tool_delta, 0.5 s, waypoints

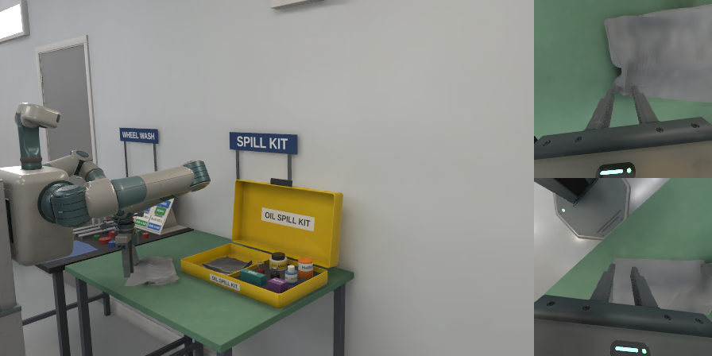R -562 646 1686, 0 100 0, 0 0 100, 34. L -597 666 1894, 22 97 8, 34 0 -94, 39. Base. Camera 697, 0 16 99, 100 1 0

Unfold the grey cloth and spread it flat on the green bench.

R499498499500500523500 L502480496497488513505 B500500500
